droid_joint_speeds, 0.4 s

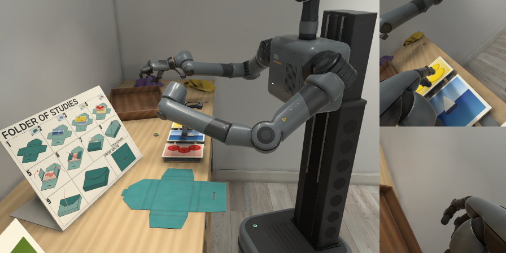R joints -12 58 13 110 29 -28 5, 590 -535 152, 61 -36 -71, 79 27 55, 35, tips 17 11 112, 27 81 113, 6 44 75, -13 40 67. L joints 47 13 -30 72 -107 94 110, 491 -74 44, -1 0 -100, 42 91 -1, 96, tips 17 -8 116, 33 -140 100, 6 -133 116, -22 -141 100. Torso joints 569. Base. Camera 752 1064 585, -21 -89 -40, -97 24 -3

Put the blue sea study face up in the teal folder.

[0.00, 0.00, 0.00, 0.00, 0.00, 0.00, 0.00, 0.63, 0.000, 0.000, 0.000, 0.000, 0.000, 0.000, 0.000, 0.000, 0.000, 0.000, 0.000, 0.000, -0.06, -0.01, -0.05, -0.07, -0.02, -0.09, -0.09, 0.00, 0.000, 0.000, 0.000, 0.000, 0.000, 0.000, 0.000, 0.000, 0.000, 0.000, 0.000, 0.000, 0.000, 0.000, 0.000, 0.000]
